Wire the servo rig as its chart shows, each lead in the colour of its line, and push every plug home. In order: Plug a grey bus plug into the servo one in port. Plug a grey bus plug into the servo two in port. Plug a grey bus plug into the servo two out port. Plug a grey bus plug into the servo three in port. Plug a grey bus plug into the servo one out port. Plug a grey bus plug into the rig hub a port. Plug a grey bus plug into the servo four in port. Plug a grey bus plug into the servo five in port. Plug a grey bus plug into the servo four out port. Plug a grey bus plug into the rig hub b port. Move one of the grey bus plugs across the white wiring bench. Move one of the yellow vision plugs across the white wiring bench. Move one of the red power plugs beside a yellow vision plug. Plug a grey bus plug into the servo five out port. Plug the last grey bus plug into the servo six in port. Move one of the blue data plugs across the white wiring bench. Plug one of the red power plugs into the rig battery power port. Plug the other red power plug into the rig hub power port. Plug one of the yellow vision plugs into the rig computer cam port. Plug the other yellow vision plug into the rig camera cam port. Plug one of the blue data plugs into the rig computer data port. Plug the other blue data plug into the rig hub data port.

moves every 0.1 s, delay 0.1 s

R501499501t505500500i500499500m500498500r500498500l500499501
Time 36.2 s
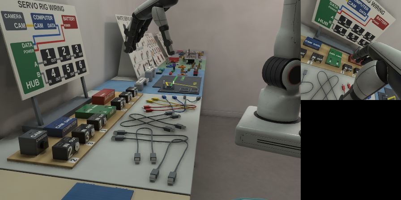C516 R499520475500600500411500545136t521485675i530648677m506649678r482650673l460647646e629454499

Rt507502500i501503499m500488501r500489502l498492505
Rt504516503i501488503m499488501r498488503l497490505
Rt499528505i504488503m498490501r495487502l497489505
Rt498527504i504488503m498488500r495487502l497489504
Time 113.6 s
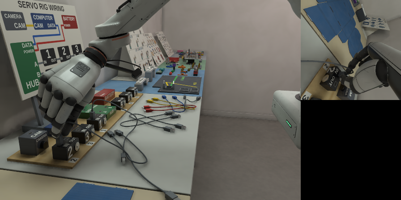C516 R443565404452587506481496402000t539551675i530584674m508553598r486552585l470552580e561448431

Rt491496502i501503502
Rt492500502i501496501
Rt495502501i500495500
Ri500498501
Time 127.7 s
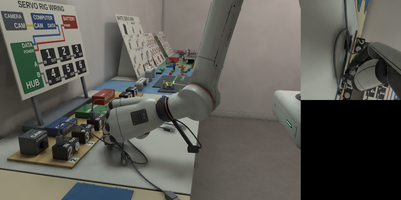C516 R475580429455550574415500448000t529560675i530577676m508553598r486552585l470552580e565446411

R501499500
R502499495
R502499490
R502499492
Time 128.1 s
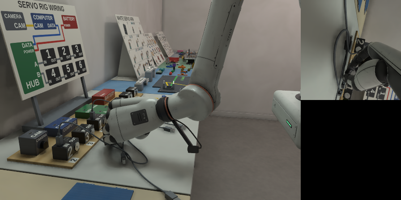C516 R475580427455550574415500448000t529560675i530577676m508553598r486552585l470552580e565446409

hold
hold
hold
hold
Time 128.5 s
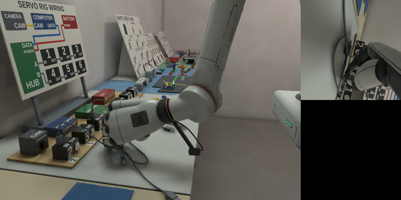C516 R476580426455550574415500448000t529560675i530577676m508553598r486552585l470552580e565446409

hold
R501499502
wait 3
Rt502491502i500504501
hold
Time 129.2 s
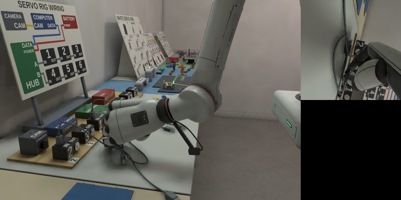C516 R476580426455550574415500448000t529560675i530577676m508553598r486552585l470552580e565446409

Rt501491501
Rt500492501i500504501
R502499501t500493501i500504501
Ri500504501
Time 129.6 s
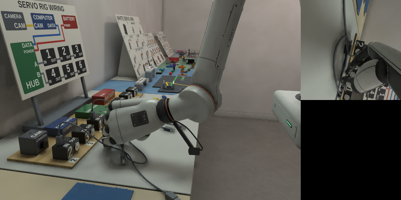C516 R476580426455550574415500448000t529549677i530582678m508553598r486552585l470552580e565446409

Ri500503500
Ri500502500
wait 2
Rt500505500i500499500
hold
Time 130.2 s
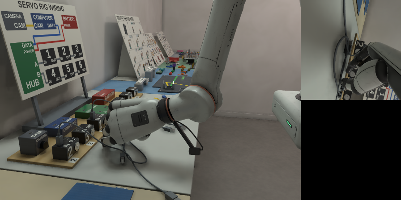C516 R476580426455550574415500448002t529546677i530586678m508553598r486552585l470552580e565446409

hold
hold
hold
hold
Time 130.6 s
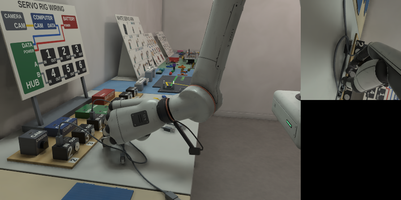C516 R476580426455550574415500448000t529551678i530585678m508553598r486552585l470552580e565446409

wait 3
R501493501
R500489504
R499491511
R499497518
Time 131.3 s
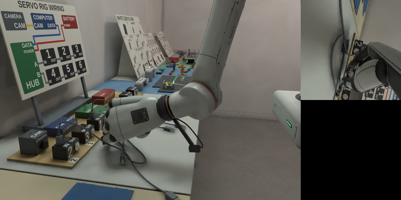C516 R475577427455550574415500448000t529551677i530585678m508553598r486552585l470552580e567444411

R499500521
R499501519
R500505512
R501508505
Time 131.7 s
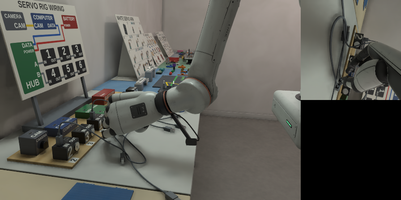C516 R474578435455550574415500448000t529551677i530585678m508553598r486552585l470552580e565444415

R501505501500500500500
R501501501
hold
hold
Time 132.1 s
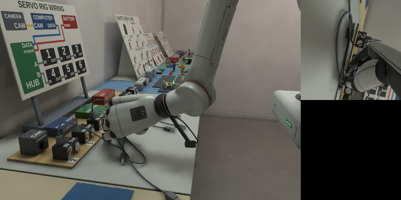C516 R474580436455550574415500448000t529551677i530585678m508553598r486552585l470552580e564446415

hold
Rt503493499
hold
Rt502492500
Rt500488501
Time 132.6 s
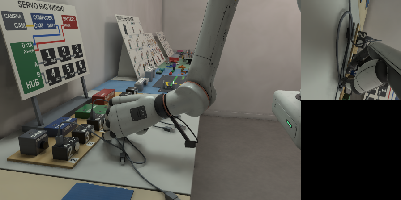C516 R474580436455550574415500448001t531546677i530585678m508553598r486552585l470552580e564446415

Rt499488501
Rt499488500
Rt499490500
hold
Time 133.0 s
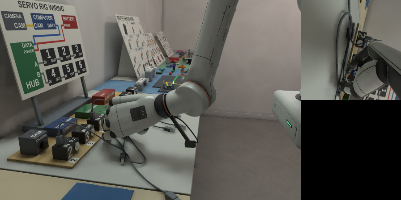C516 R474580436455550574415500448016t530532677i530585678m508553598r486552585l470552580e564446415

Rt500497500
hold
hold
hold
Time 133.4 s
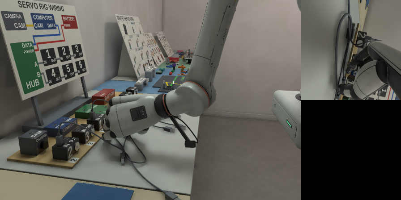C516 R474580436455550574415500448020t530528677i530585678m508553598r486552585l470552580e564446415

Rt498509500
hold
Rt499509500
Rt501510500
Rt501509500
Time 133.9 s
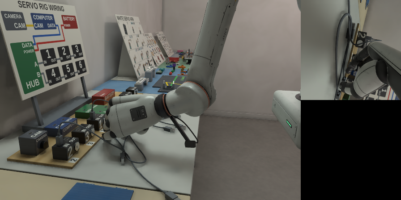C516 R474580436455550574415500448010t529537677i530585678m508553598r486552585l470552580e564446415

hold
hold
Rt500501500
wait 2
R498499507
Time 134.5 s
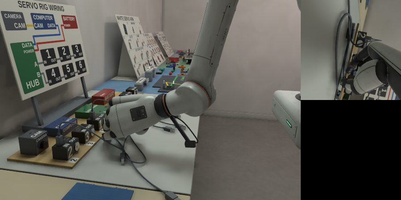C516 R474580436455550574415500448002t530545677i530585678m508553598r486552585l470552580e564446415

R495499513500501500500
R495500514
R497500510
R500500505
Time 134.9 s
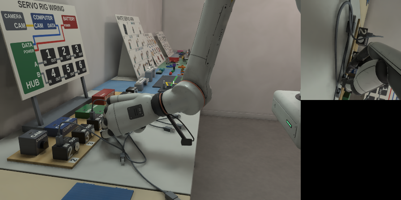C516 R472580440456550574414500449002t530545677i530585678m508553598r486552585l470552580e563446417

R501499502
hold
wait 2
R501500500
R501501500
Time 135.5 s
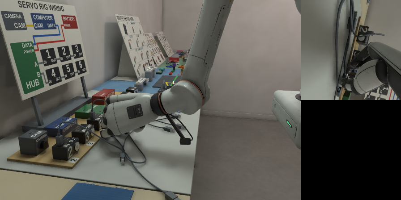C516 R472580441456550574414500449002t529545677i530585678m508553598r486552585l470552580e562446418

R501502501
R501499501t501501499
Rt501502499i501500500
hold
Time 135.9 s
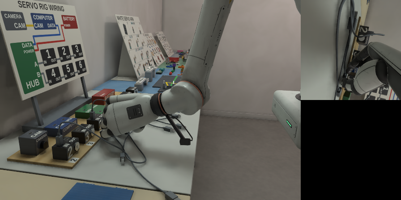C516 R472581441456550574414500449001t529546677i530584678m508553598r486552585l470552580e562447418

Rt501500500
Ri500499500
Rt500499501
Rt498507499
Rt498512496i500495498
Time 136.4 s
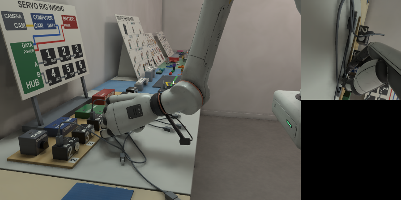C516 R472580441456550574414500449000t529547677i530584678m508553598r486552585l470552580e562447418

hold
Rt501507498
Rt503505499i500494499
hold
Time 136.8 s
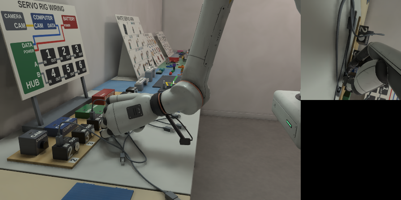C516 R472580441456550574414500449000t528551675i530584678m508553598r486552585l470552580e562447418

Ri500494498
Rt502506498
hold
Rt501506498
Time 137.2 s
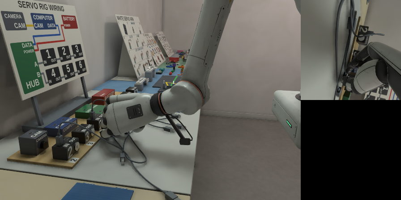C516 R472580441455550574414500449000t530551676i531584678m508553598r486552585l470552580e562447418

hold
hold
R502485501t501506498
R502471500
R500466499t502506498
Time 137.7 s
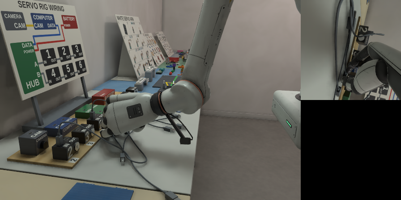C516 R472576441455550574414500449000t530551675i531584678m508553598r486552585l470552580e567442419

R497472497
R490482491500499500500
R482490482
R475497473500498500500
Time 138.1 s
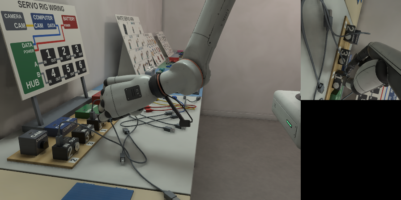C516 R469567438455550574415500448000t531551675i531584678m508553598r486552585l470552580e571438418

R471499468500497500500
R474500471
R480501479500498500500
R490507489
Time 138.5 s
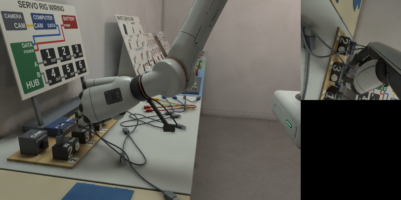C516 R457567425454550573416501446000t531551675i531584678m508553598r486552585l470552580e567443412

R496511496499499501500
R500511499
R501506500
R502504501
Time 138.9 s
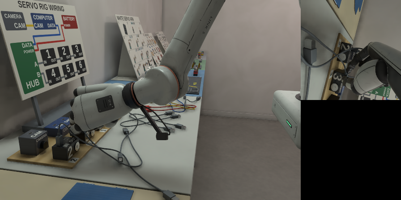C516 R455570423453550573416501445000t530551675i531583677m508553598r486552585l470552580e565446411

hold
hold
Rt494507501i499490497
Rt493518495i499489496
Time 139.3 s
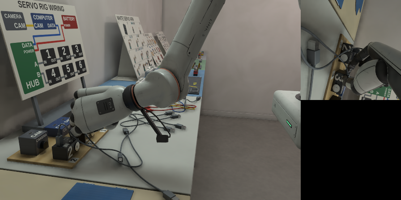C516 R455571423452550572417500445000t531551675i531583677m508553598r486552585l470552580e564446411

Rt493519494
Rt498519493
Rt504515495
Rt510513496
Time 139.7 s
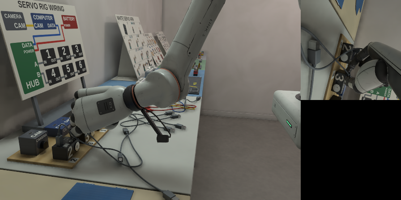C516 R455572423452550572417500445000t520554676i531584678m508553598r486552585l470552580e564446411

Rt513512496i499489496
hold
hold
hold
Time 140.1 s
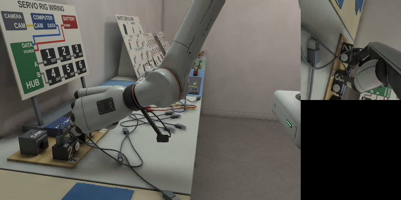C516 R455571423452550572417500445000t529553676i531584678m508553598r486552585l470552580e564446411

R504490497500499500500
R507481494499497500500
R509484497497493501500
R511496503495490501500
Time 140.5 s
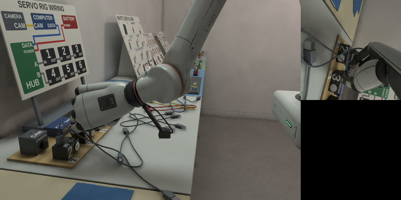C516 R456568421451550571418500443000t532553676i531585678m508553598r486552585l470552580e567443412

R511502507492487500500
R511502508490485499500
R512502508490485498500
R512503508490486497500
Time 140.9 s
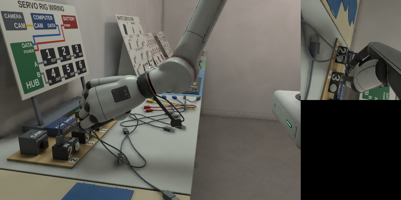C516 R460567422437558552432492427000t532553676i531585678m508553598r486552585l470552580e571438422

R511503507490486495500
R511503507490486493500
R510502507492486492500
R509503507494485491500
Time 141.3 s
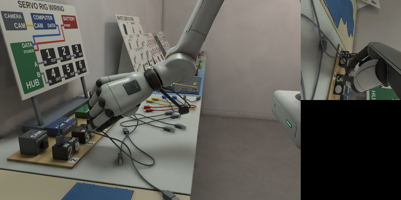C516 R464569423433567533446487417000t532553676i531585678m508553598r486552585l470552580e572436430

R509503507496485490500
R509503506498485489500
R508502504501486490500
R507502504503487490500
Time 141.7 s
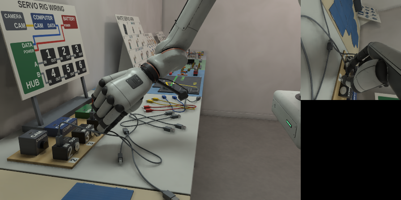C516 R468571424439578514466490406000t532553676i531585678m508553598r486552585l470552580e573437438

R504502503504489492500
R500502503504493494500
R493504503503496496500
R486505504
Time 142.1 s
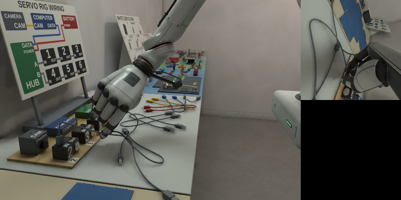C516 R469573425446583510480499402000t532553676i531585678m508553598r486552585l470552580e571438439

R486504504500499499500
R492501503
R496496502501500502500
R498492501501501504500
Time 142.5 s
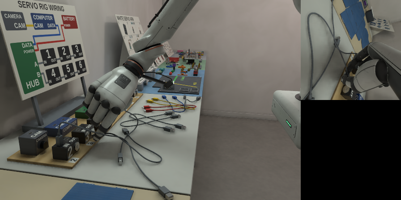C516 R464575426447584510481500402000t532553676i531585678m508553598r486552585l470552580e568441440

R498490501501501505500
R496490502501500506500
R495492502501500506500
R494494502501500506500
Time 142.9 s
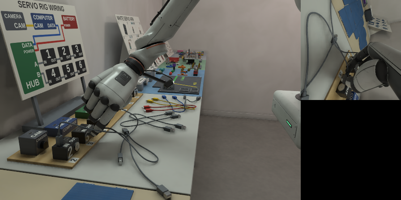C516 R462571426441580512480500402000t534553676i531585678m508553598r486552585l470552580e570439439

R494496502501500506500
R496499501501500505500
R497500501502500505500
R497498501502500506500t492513496
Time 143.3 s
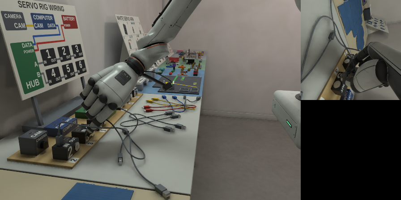C516 R459570427435575513480500402000t534554676i530584677m508553598r486552585l470552580e570440439

R497497501501500506500
R498497501501500506500
R500490501t496514495
R503478500
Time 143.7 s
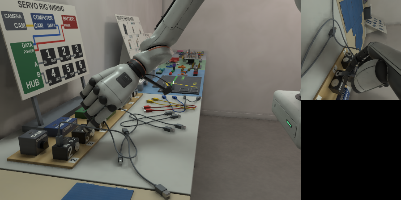C516 R458569427429569514480500402000t528554676i531585678m508553598r486552585l470552580e570439439

R504474499t499513496
R503476498499499500500
R496484495498499497500
R488492492497499495500
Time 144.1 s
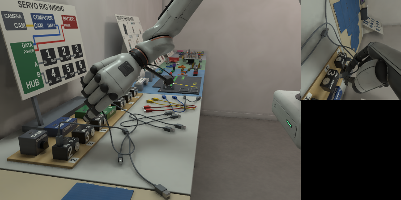C516 R458559426429569513481499402000t524554676i531585678m508553598r486552585l470552580e575435438

R479497486496499491500
R473497482496499489500
R472497481498499489500
R474497482499500489500
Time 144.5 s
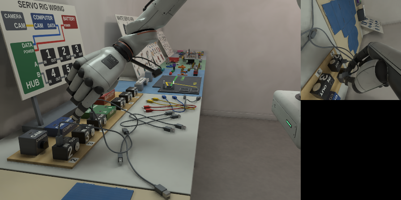C516 R449558419440579509482497402000t524554676i531585678m508553598r486552585l470552580e568441436

R481498486499501492500
R487499490500502496500
R494505494500501498500
R498510498
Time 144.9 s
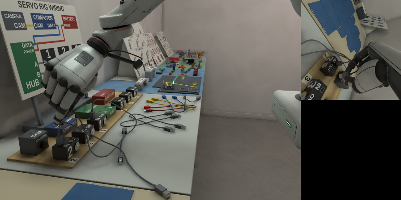C516 R441559413449585510481500402000t524554676i531585678m508553598r486552585l470552580e563446433

R500510500
hold
R502500500
R502500500500500500500
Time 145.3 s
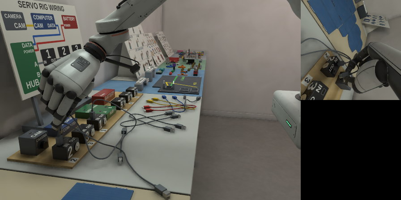C516 R441562413449586510481500402000t524554676i531585678m508553598r486552585l470552580e561447434

hold
R501499501
R502499501497502500500
R504500502494505499500
